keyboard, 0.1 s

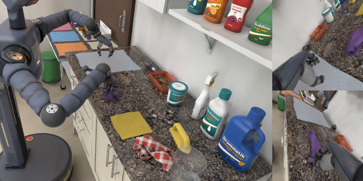R -76 720 1013, 0 100 0, 29 0 96, 0, tips 14 37 125, 22 51 126, 6 51 126, -13 48 122, -28 49 110. L -130 662 1357, 0 100 0, -100 0 3, 45, tips 15 -17 124, 21 -76 125, 4 -77 125, -13 -77 122, -28 -78 109. Base. Camera 1509, 7 56 82, 99 -12 0

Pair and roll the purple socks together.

R> f3 s1 k2 j1 L> x1
